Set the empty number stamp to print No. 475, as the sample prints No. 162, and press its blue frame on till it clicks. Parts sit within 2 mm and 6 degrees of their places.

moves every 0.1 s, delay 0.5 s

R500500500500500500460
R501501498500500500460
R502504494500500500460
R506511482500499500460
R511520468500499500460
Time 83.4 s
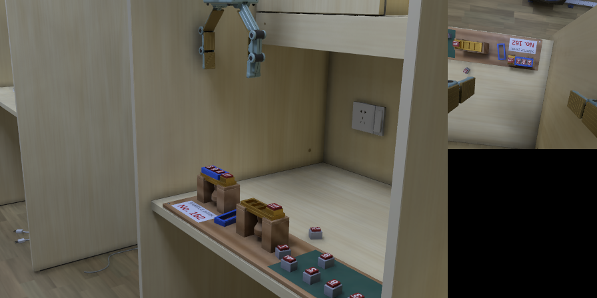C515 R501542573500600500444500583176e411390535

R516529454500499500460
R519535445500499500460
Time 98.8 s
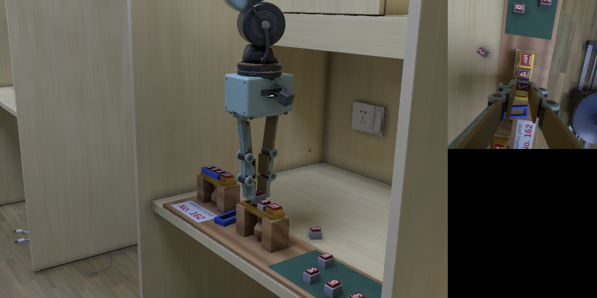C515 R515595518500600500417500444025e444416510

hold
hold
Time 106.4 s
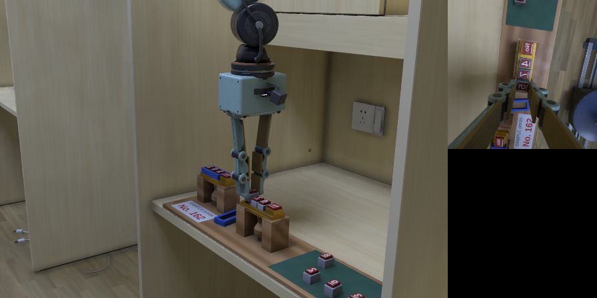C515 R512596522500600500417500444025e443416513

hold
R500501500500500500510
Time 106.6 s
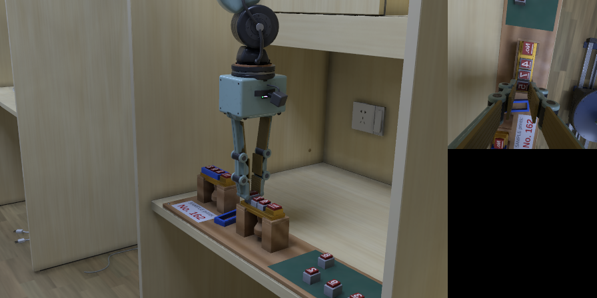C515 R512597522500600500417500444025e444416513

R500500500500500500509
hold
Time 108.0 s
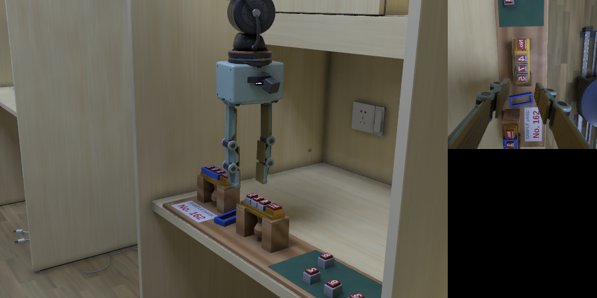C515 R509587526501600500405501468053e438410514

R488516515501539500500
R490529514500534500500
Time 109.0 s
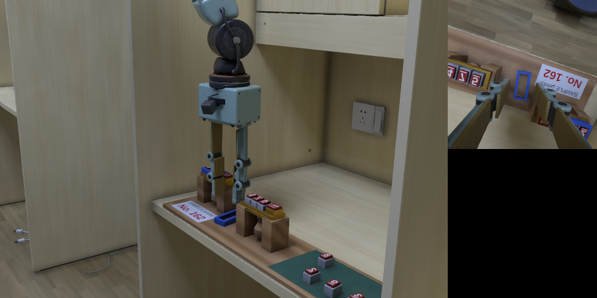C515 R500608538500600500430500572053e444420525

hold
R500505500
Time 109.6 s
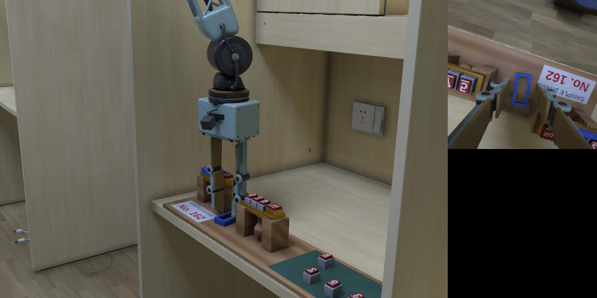C515 R500612539500600500430500571053e446423526

R500503500
hold
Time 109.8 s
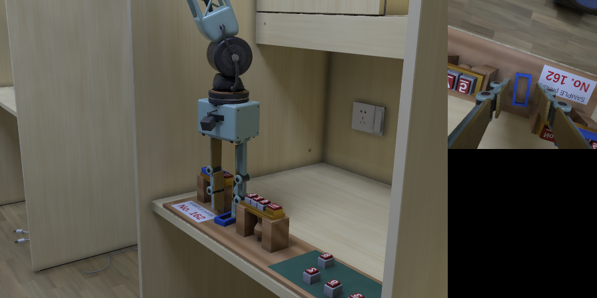C515 R500614539500600500430500571053e447424526

R500500500500500500467
R500500500
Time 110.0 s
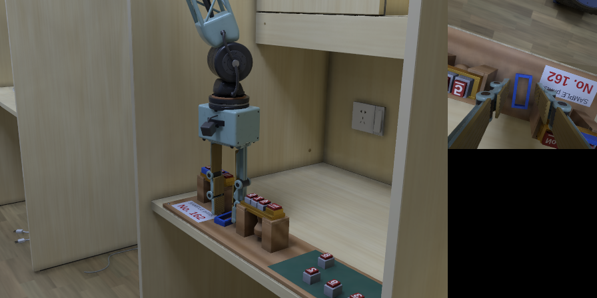C515 R500616539500600500430500571053e448425526

hold
hold
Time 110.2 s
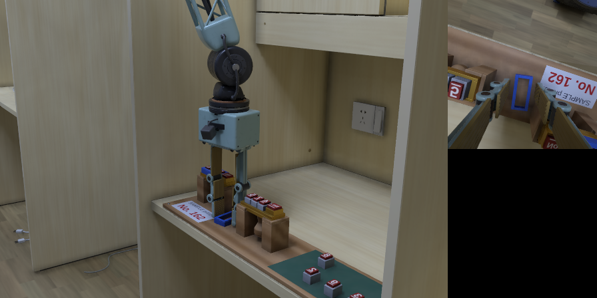C515 R500617539500600500430500571053e449427526

hold
hold
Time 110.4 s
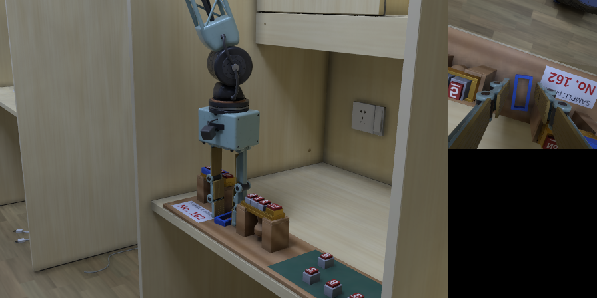C515 R500617539500600500430500571053e449427526

hold
hold
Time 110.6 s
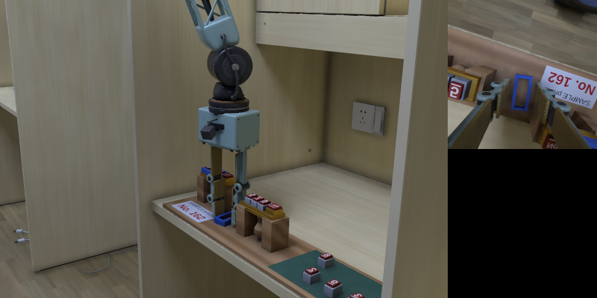C515 R500617539500600500430500571045e449427526

R500493500
R500484500
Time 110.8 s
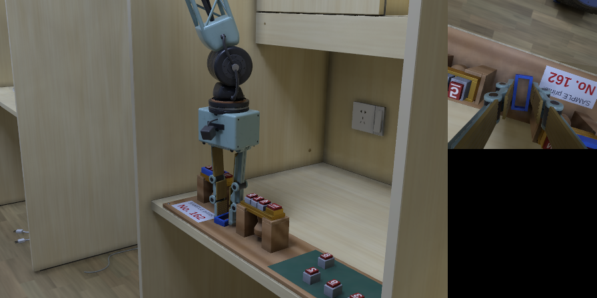C515 R500617539500600500430500571034e449427526

R500468500
R501457499500498500500
R505450494500490501500
R509451487500480501500
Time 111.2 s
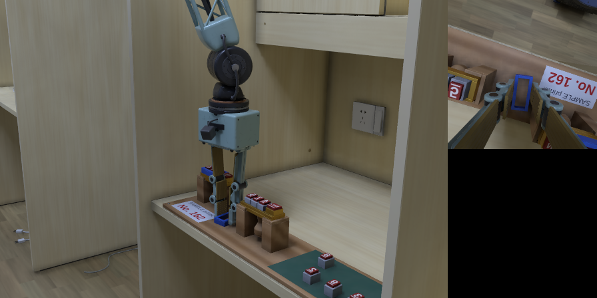C515 R500617539500600500430500571033e449427526

R514463482500471501500
R516473478500465501500
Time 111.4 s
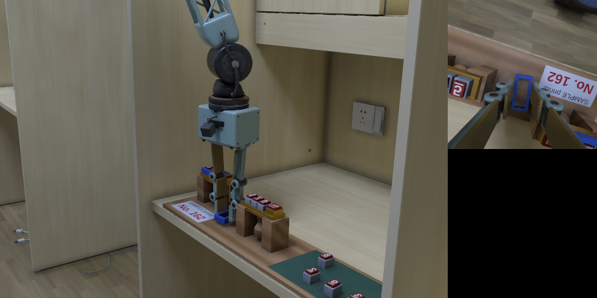C515 R500614539500600500430500571033e447425526

R517487477499461501500
R518494476499461500500
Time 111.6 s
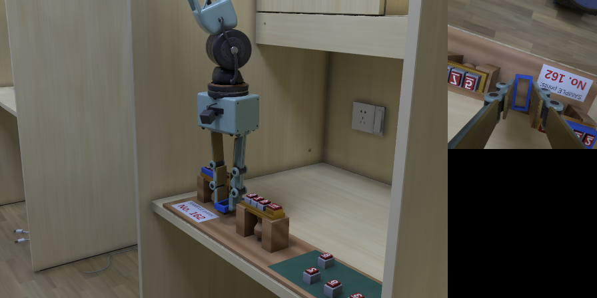C515 R500606538501600500429500571033e443418525

R518500476499461499500
R517501476499461499500
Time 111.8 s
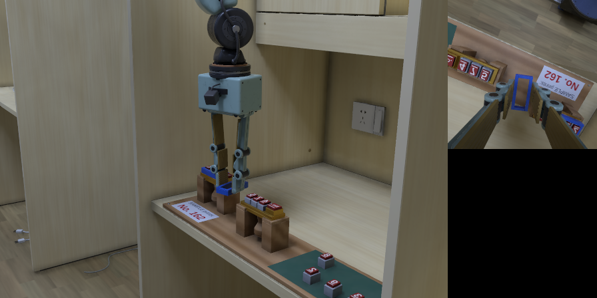C515 R502595536501600500420500561033e438412522

R517501477500462499500
R516501479500465499500
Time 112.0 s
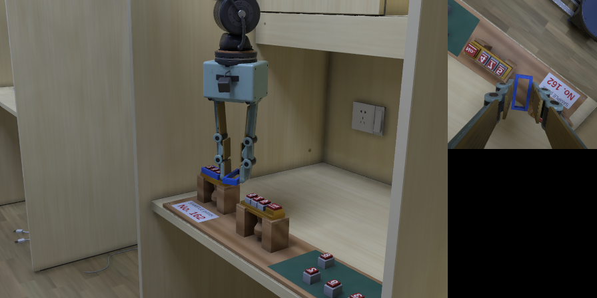C515 R505589532500600501408500540033e437409518

R513503481500470500500
R508506489499481499500
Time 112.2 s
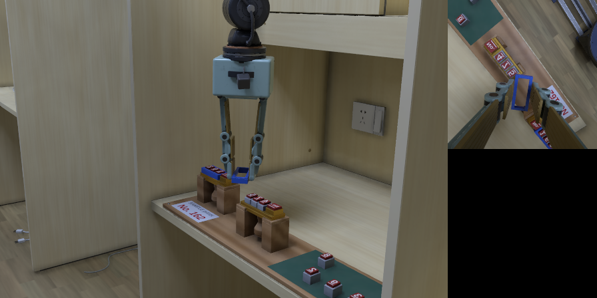C515 R508588527499600501401499512033e438410515

R504510495499492499500
R500511499
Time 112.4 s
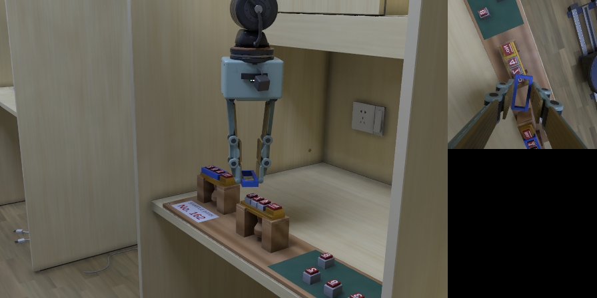C515 R512588522499600500401499484033e439411512

R500510500
R499507500
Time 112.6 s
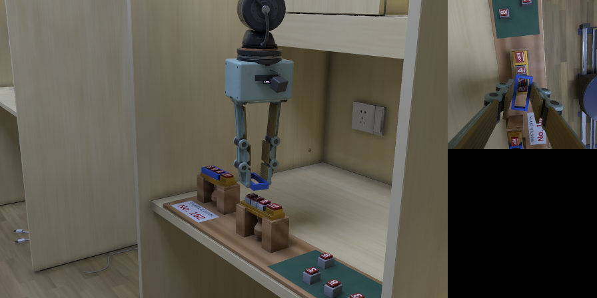C515 R516588517499600501411500454033e442413507

R500504500
hold
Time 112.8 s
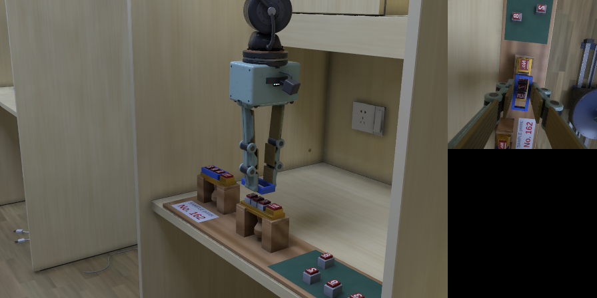C515 R517589515499600501416500445033e442414507

hold
hold
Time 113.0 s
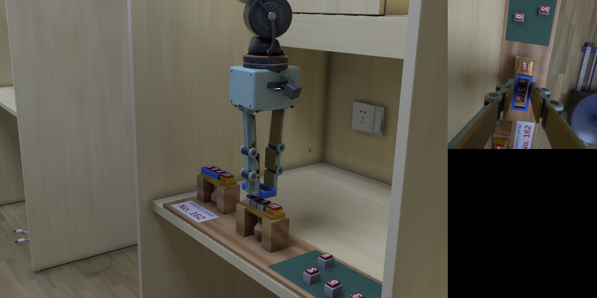C515 R517591514500600500417500444033e443415507

R500501500
R500502500500499500500
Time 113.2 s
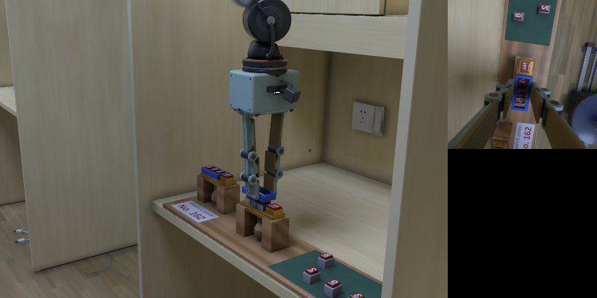C515 R517593514500600500417500444033e444416507

R500504500
R500505500
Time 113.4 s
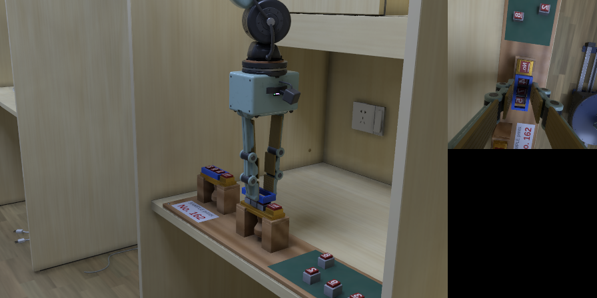C515 R517593514500600500417500444033e444416507

R500506500
R500505500
R500505500
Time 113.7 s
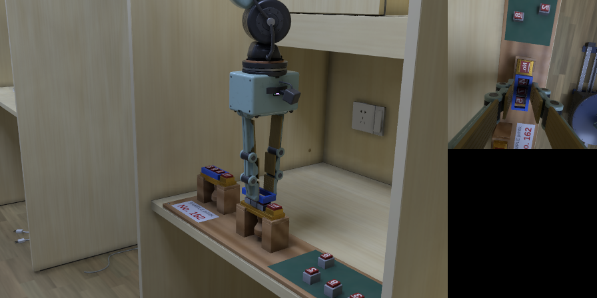C515 R517594514500600500417500444033e444416507

R500505500
R500505500
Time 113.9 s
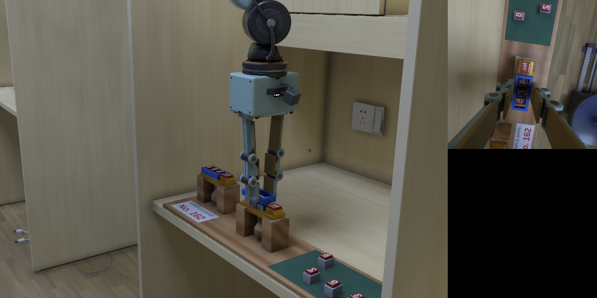C515 R517595514500600500418500443033e445417507

hold
hold
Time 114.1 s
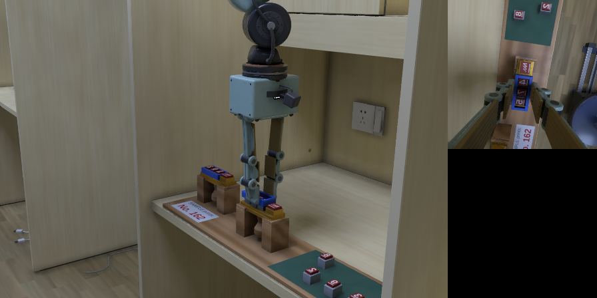C515 R517596514500600500418500443033e445418507

hold
R500502500
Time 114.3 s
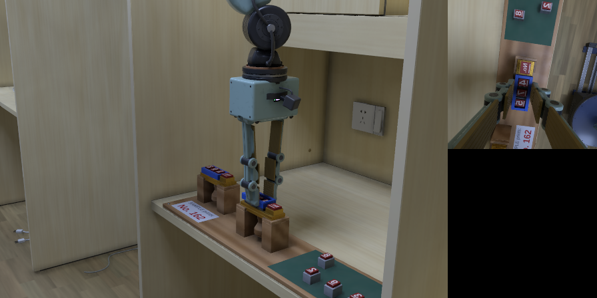C515 R517597514500600500418500443033e446418507

R500505500
R500507500
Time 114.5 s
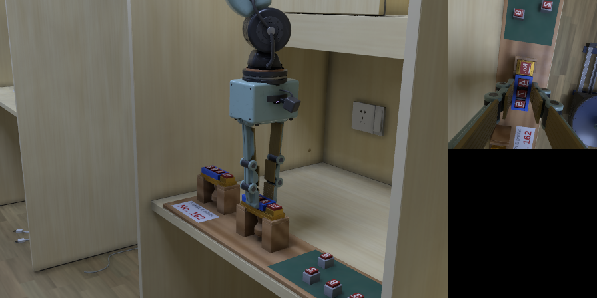C515 R517598514500600500418500443033e446419508

R500509500
R500511500
R500512500
R500513500
hold
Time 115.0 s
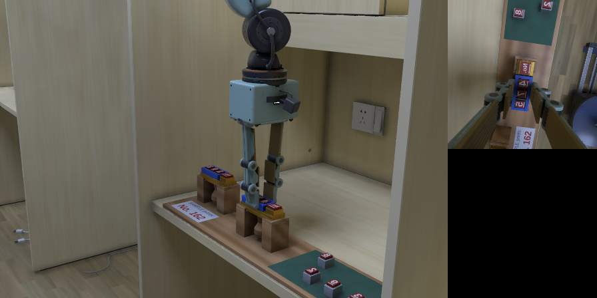C515 R517598514500600500418500443033e447419508

hold
R500509500
R500506500
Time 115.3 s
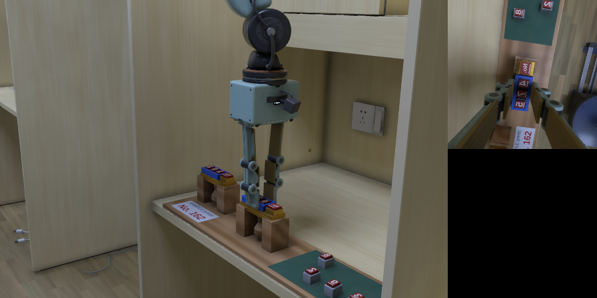C515 R517598514500600500418500443033e447419507

R500503500
R500501500500500500511
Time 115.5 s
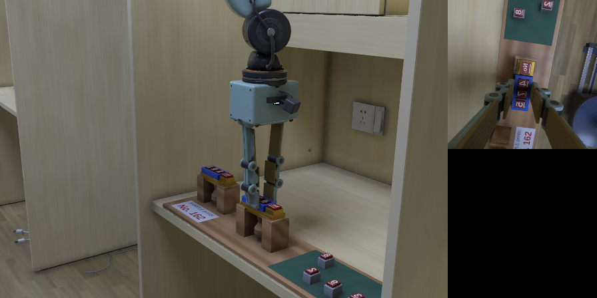C515 R517598514500600500418500443033e447420508

hold
hold
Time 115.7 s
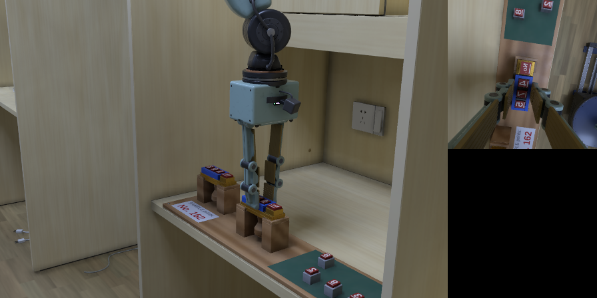C515 R517598514500600500418500443033e447420508

hold
R500498500500500500535
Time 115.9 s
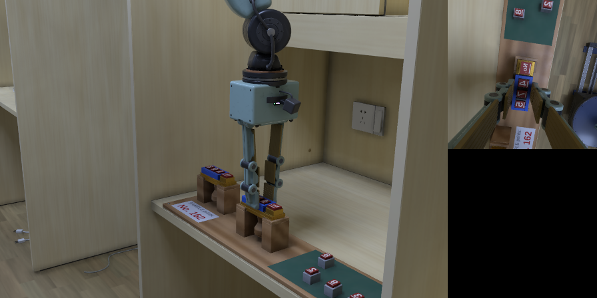C515 R517598514500600500418500443033e447419508

R500493500
R500486500
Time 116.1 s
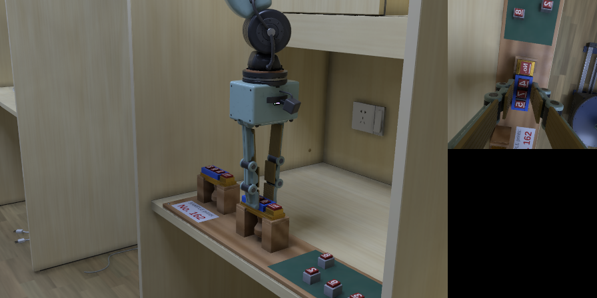C515 R517598514500600500418500443039e447419508

R500473500
R500461500
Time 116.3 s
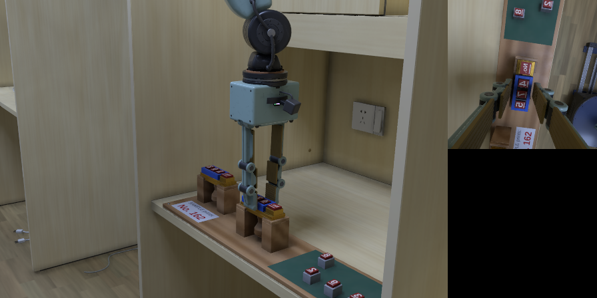C515 R517598514500600500418500443045e447420508

R500455500
R500457500
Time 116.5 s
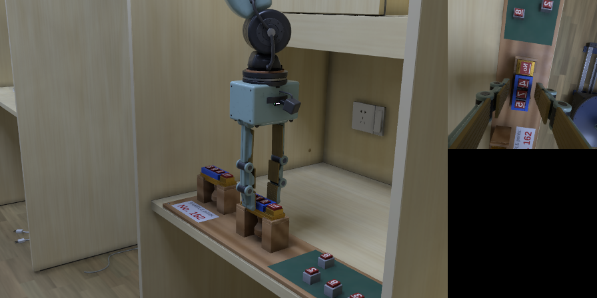C515 R517598514500600500418500443061e447419508

R500468500
R500479500
